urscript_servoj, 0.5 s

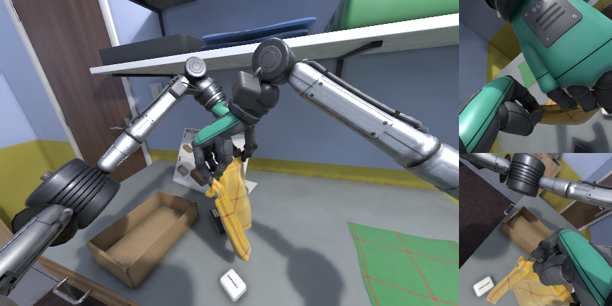R joints 101 2 -57 80 92 -86 -12, 441 165 1088, -1 1 -100, 0 100 1, 0, tips 11 51 119, 22 54 125, 3 60 127, -12 51 122, -28 53 109. L joints 99 36 -51 73 106 -102 -47, 553 153 1088, 1 1 -100, 2 100 1, 0, tips 16 -45 121, 16 -60 125, 3 -57 125, -12 -53 121, -27 -54 110. Torso joints 182. Base. Head 20 12. Camera 183 32 1265, 86 34 -39, 34 -94 -7
servoj([1.7672, 0.0324, -0.9969, 1.3982, 1.6016, -1.4924, -0.2019]) # right
rq_move(255) # right
set_thumb([0.011, 0.051, 0.119]) # right
set_index([0.022, 0.054, 0.125]) # right
set_middle([0.003, 0.060, 0.127]) # right
set_ring([-0.012, 0.051, 0.122]) # right
set_little([-0.028, 0.053, 0.109]) # right
servoj([1.7307, 0.6232, -0.8873, 1.2671, 1.8507, -1.7827, -0.8204]) # left
rq_move(255) # left
set_thumb([0.016, -0.045, 0.121]) # left
set_index([0.016, -0.060, 0.125]) # left
set_middle([0.003, -0.057, 0.125]) # left
set_ring([-0.012, -0.053, 0.121]) # left
set_little([-0.027, -0.054, 0.110]) # left
set_torso([0.182])
set_base([0.000, 0.000, 0.0000])
set_head([0.3498, 0.2103])

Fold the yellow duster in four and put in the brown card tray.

servoj([1.7592, 0.0365, -0.9970, 1.4816, 1.5946, -1.4902, -0.1251]) # right
set_thumb([0.019, 0.074, 0.105]) # right
set_index([0.019, 0.036, 0.115]) # right
set_middle([0.005, 0.047, 0.121]) # right
set_ring([-0.012, 0.052, 0.122]) # right
set_little([-0.028, 0.054, 0.109]) # right
servoj([1.7293, 0.6698, -0.8503, 1.3691, 1.8875, -1.7992, -0.7430]) # left
set_thumb([0.020, -0.073, 0.105]) # left
set_index([0.020, -0.038, 0.116]) # left
set_middle([0.004, -0.048, 0.120]) # left
set_little([-0.027, -0.055, 0.110]) # left
set_base([0.000, 0.000, 0.0001])
